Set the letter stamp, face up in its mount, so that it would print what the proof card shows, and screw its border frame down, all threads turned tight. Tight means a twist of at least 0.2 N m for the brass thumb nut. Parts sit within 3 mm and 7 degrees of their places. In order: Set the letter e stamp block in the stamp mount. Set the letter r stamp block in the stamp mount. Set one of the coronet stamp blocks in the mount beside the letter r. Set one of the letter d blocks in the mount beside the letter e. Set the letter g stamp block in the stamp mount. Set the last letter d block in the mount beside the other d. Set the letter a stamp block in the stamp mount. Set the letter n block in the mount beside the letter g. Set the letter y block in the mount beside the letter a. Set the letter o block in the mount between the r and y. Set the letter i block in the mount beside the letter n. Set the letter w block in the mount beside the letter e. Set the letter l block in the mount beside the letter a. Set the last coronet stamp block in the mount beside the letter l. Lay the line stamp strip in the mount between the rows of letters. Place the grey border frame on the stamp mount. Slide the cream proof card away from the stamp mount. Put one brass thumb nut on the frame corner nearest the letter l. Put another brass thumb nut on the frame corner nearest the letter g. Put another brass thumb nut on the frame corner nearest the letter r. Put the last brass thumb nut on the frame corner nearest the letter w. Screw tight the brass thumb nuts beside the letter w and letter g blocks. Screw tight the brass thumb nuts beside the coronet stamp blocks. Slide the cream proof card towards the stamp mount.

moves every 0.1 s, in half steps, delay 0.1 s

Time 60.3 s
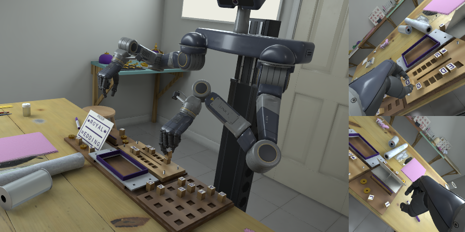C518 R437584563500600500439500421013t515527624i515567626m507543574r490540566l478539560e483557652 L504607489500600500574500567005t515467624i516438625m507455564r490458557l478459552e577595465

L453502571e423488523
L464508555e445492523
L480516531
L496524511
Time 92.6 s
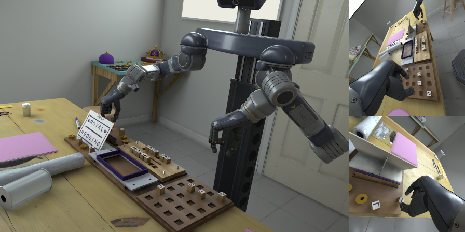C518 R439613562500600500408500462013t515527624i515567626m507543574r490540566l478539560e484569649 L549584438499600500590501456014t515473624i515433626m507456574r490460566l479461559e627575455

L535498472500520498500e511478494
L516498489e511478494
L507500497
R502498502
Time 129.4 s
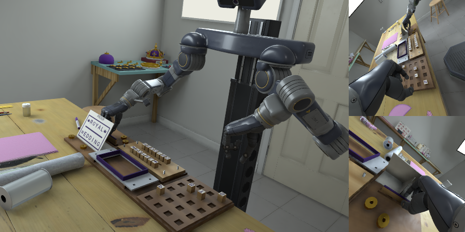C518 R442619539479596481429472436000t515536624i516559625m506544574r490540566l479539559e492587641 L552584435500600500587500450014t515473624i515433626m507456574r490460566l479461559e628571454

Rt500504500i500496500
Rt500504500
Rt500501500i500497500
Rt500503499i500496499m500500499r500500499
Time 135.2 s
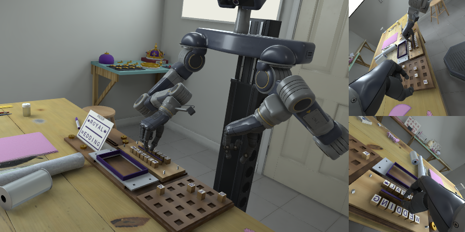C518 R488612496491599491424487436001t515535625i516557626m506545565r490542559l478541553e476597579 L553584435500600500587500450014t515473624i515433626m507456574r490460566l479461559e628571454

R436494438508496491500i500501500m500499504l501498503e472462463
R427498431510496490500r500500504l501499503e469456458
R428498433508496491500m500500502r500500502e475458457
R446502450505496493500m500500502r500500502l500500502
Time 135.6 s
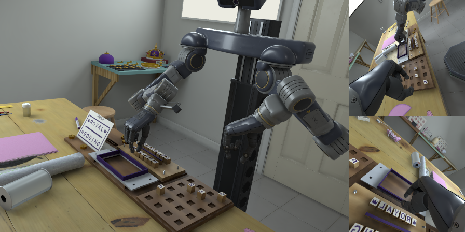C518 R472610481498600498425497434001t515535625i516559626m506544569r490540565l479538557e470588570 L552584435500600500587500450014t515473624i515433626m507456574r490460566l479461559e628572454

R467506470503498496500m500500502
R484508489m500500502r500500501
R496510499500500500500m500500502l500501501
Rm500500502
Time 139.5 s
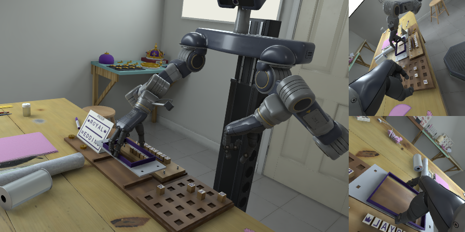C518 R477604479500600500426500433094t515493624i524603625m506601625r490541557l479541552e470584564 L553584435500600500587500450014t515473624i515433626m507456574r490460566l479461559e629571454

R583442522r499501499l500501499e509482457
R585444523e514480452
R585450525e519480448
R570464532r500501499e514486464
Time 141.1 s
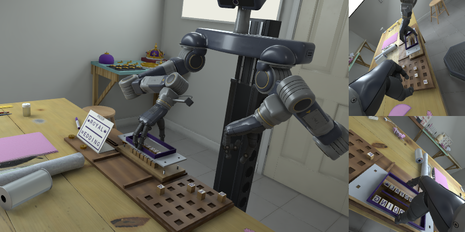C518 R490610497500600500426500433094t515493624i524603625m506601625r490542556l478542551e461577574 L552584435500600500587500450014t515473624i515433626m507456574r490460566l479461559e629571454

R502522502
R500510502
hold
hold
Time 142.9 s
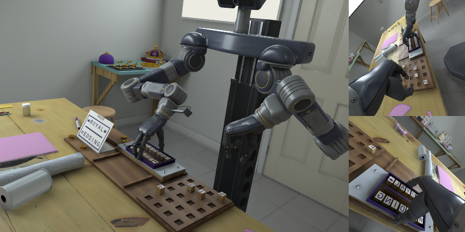C518 R490617497500600500426500433094t516493624i523602626m506601625r490542556l478542551e462580577 L552584435500600500587500450014t515473624i515433626m507456574r490460566l479461559e629571454

hold
R499500504t500512502i500493502m500494501
Rt501500500i500499500m500499500
R502500502t500498500i500501500m500501500
Rt500498500i500502499m500503500
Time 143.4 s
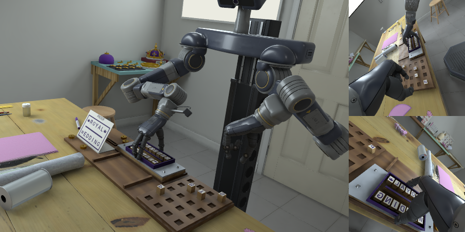C518 R490617497500600499426500433096t516490623i524602625m506601625r490542556l478542551e462580577 L552584435500600500587500450014t515473624i515433626m507456574r490460566l479461559e629571454

Rt500498500m500504500
R502496502m500504500
R501492504t501499500
R501488504
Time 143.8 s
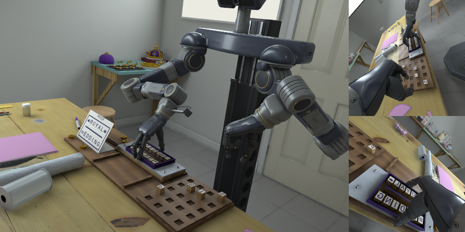C518 R490617497500600500426500433096t516488623i523603625m506605625r490542556l478542551e462580577 L552584435500600500587500450014t515473624i515433626m507456574r490460566l479461559e629571454

R500486502i500503499
R500486502
R495482507t500499500m500501500r500500501l500500501
R490476510498500502500t498505501i500498500m500496500r500498510l501497508e489484506
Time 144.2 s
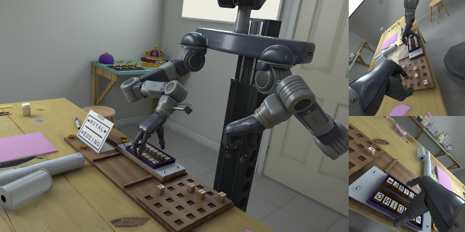C518 R490614497500600500426500433096t517488623i523603625m506606625r490542556l478542551e462579576 L553584435500600500587500450014t515473624i515433626m507456574r490460566l479461559e629571454

R488472512497500504500t498512501i500489500m500488500
R485472514497500504500t499514501m500488500
R483474517495500503500t500512501m500488500l500500502
R479474519495500505500i501492499m500488500
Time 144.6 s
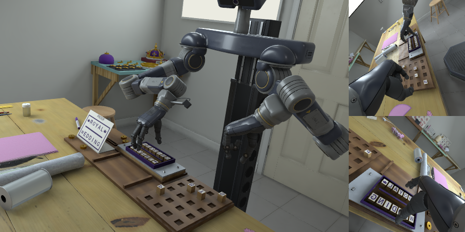C518 R487608499498600498426497433080t515498624i523592626m506595625r490540566l479539559e459576579 L552584435500600500587500450014t515473624i515433626m507456574r490460566l479461559e628571454

R474476522495500507500i501488500m500488500
R471478526495500507500t500502498i500488500m500488500
R469478527495500507500t500507499i500488500m500488500
R469478527493500507500t500510500i500488500m500488500e493488543
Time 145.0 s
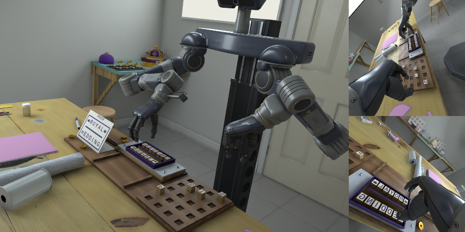C518 R481603504493600493426491433060t515505625i524580625m506580625r490540566l479539559e457575587 L552584435500600500587500450014t515473624i515433626m507456574r490460566l479461559e629571454

R469480527493500507500t500511500i500488500m500488500e494488546
R469480527493500507500t500511500i500489500m500489500e496488548
R469480527493500507500t500511500i500495500m500495500
R469480527495502507500t500511500i500496500m500496500
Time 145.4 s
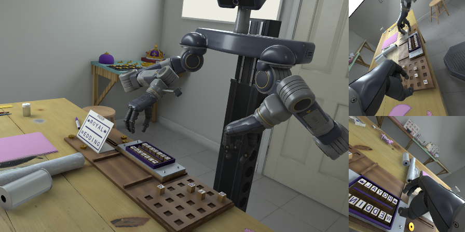C518 R474599509488599488427483434032t515518625i524566625m506566625r490540566l479539559e456572598 L552584435500600500587500450014t515473624i515433626m507456574r490460566l479461559e628571454

R469482527494500509500t500505500i500499500m500499500
R469484527492500509500t500505499i499495499m500496499r500500499
R469486529493500507500t500504500i500499500m500499500r500499500
R467488529493500507500t500506499i500498499m500498499r500499500
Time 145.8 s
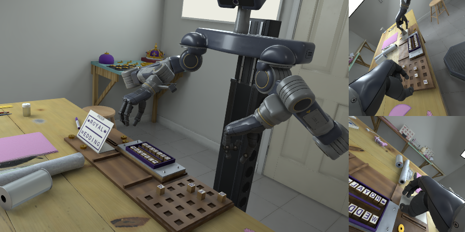C518 R467595515482597483428475435021t515527624i523562625m506562625r490540566l479539559e458572609 L552584435500600500587500450014t515473624i515433626m507456574r490460566l479461559e628571454

R467490529492500509500t501513497i499495499m500495498r500500498l500501498e516492558
R467494529492500509500t500501500i500501500m500501500r500501500l501500500e520492558
R467496529492500509500t499498501l500500501e524496559
R467498529492500509500
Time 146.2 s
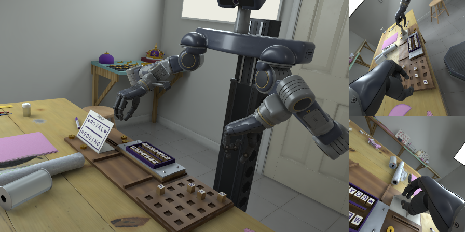C518 R459593520476595478430467437011t516534623i523560625m506561624r490540565l479539559e463570622 L552584435500600500587500450014t515473624i515433626m507456574r490460566l479461559e628571454

R467498529492500509500r500500501
R467500529493500507500
R466500531493500507500
R467500529492500509500
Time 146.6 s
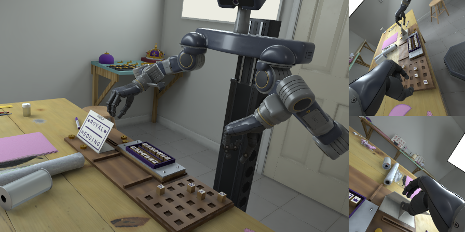C518 R451593526470592473432460439017t515530625i524563625m506563625r490540566l478539560e470571635 L552584435500600500587500450014t515473624i515433626m507456574r490460566l479461559e628571454

R467500527492500509500
R469500525493500507500e532494536
R476500520495500505500
R483498517497500504500
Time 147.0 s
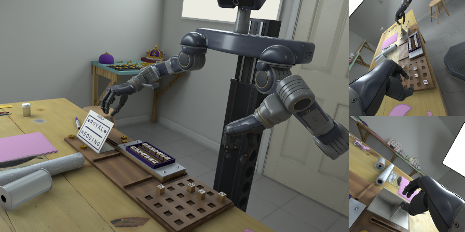C518 R443593532465588468435453441017t515530625i524563625m506563625r490540566l478539560e478570643 L552584435500600500587500450014t515473624i515433626m507456574r490460566l479461559e628571454

R485498516497500504500
R485500514495500503500
R492500509
hold
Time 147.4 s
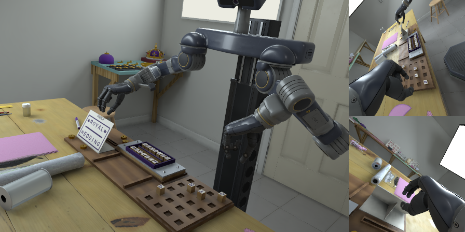C518 R440593534463587466436450442017t515530625i524563625m506563625r490540566l478539560e481570646 L552584435500600500587500450014t515473624i515433626m507456574r490460566l479461559e628571454

hold
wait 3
R500500500
hold
hold
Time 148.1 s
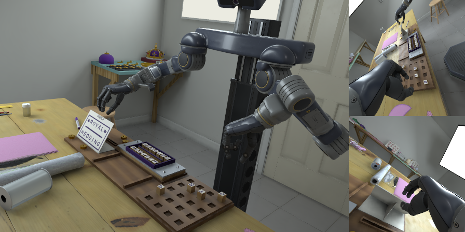C518 R440593534463587466436450442017t515530625i524563625m506563625r490540566l478539560e481570645 L552584435500600500587500450014t515473624i515433626m507456574r490460566l479461559e628571454

hold
R498508498
R493518493t500503500i500497500m500497500
R490524490t500505499i500499500m500499500r500500499l501500499
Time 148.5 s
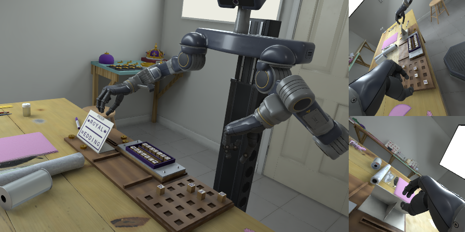C518 R439595533463587466436450442017t515531625i524562625m506563625r490540566l478539560e481572644 L552584435500600500587500450014t515473624i515433626m507456574r490460566l479461559e628571454

R490526490500500502500t500504500i500498500m500498500r500499500l501500500
R493522493t500505500i500496500m500496500
R497514495
Rt500504500i500496500m500495500
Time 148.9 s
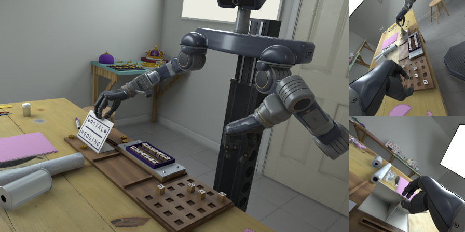C518 R437600531462586466436449442007t515536624i524558625m506558625r490540566l479539560e482576642 L552584435500600500587500450014t515473624i515433626m507456574r490460566l479461559e628571454

R500500502t500505500i500496500m500495500r500501500
Ri500496500m500495500
Rt500505500i500495500m500495500
Rt500501500i500495500m501500500
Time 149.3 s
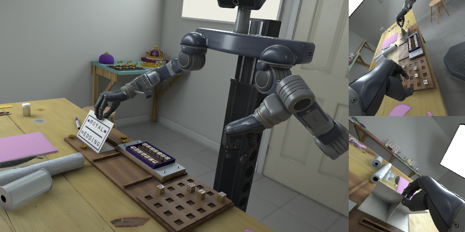C518 R437600531462586466436449442000t515540625i524554626m506554626r490540566l479539560e482576642 L552584435500600500587500450014t515473624i515433626m507456574r490460566l479461559e628571454

Rt500507498i499498499m500498498r500500499l500500499
Rt501512496i498497498m499495497r500500497l500500497
R500498502t501516494i498495497m499493497
R497494506i499494497m499493497r500500497l501500497
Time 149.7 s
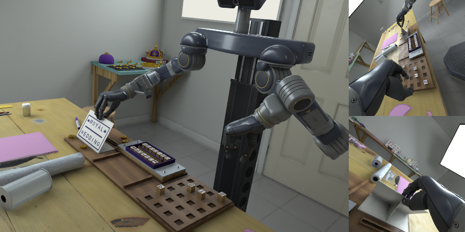C518 R437600531463586466436449442000t515542625i523554625m506554625r490540564l479539558e482576642 L552584435500600500587500450014t515473624i515433626m507456574r490460566l479461559e628571454

R494494511i499493497m500492496r500500497l501501497e497484506
R489496516e500480512
R484498520r500500497l500500498
R482500521r500500497l500500498
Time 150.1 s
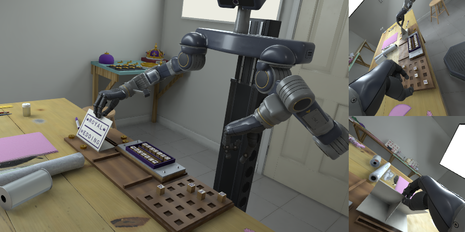C518 R434599534463586466436449442000t515542624i524554625m507554625r490540561l479540555e482572645 L552584435500600500587500450014t515473624i515433626m507456574r490460566l479461559e628571454

R482500523
R487498518r500501497l500501498
R492498513
R497502508
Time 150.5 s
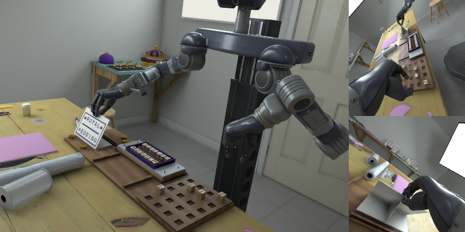C518 R431599537463586466436449442000t515542624i524554625m507554625r490541557l479540552e483569648 L552584435500600500587500450014t515473624i515433626m507456574r490460566l479461559e628571454

R499504504t502514495r499501499l500501499
R502502500
hold
R502500500r500502499
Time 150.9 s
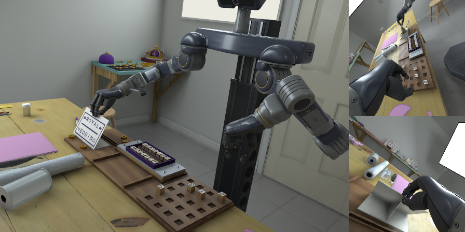C518 R431600538462586466436449442000t515542624i524554625m507554625r490543556l478541551e484570648 L552584435500600500587500450014t515473624i515433626m507456574r490460566l479461559e628571454

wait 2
Rt501507498i499497499m499496499r500499500
Rt499500500i500499500m500499500
Rt500499500i500502500m500502500
Rt500498500i500503500m500503500
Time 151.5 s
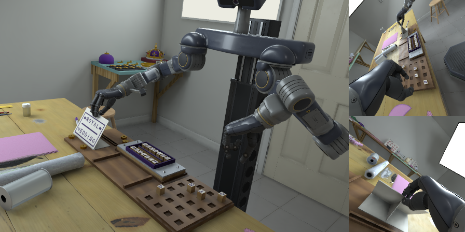C518 R431600538462586466436449442000t515540625i524555625m507555626r490542556l478541551e484570648 L552584435500600500587500450014t515473624i515433626m507456574r490460566l479461559e628571454

Rt500497500i500504500m500504500
Rt500491500i500508500m500507500r500499502l500499501
Rt500490500m500507500r500497503l501497503
Rr500499506l500498505
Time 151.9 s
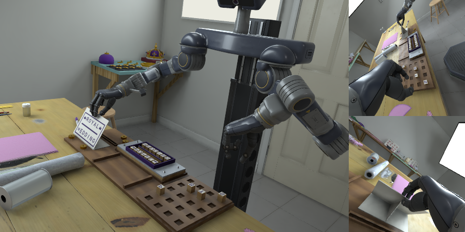C518 R431600538462586466436449442011t515535625i524561625m507560625r490541557l478541552e484570648 L552584435500600500587500450014t515473624i515433626m507456574r490460566l479461559e628571454

Rm500503500l500499503
Rr500500503l500500502
Rr500500502l501500502
Rr500500502
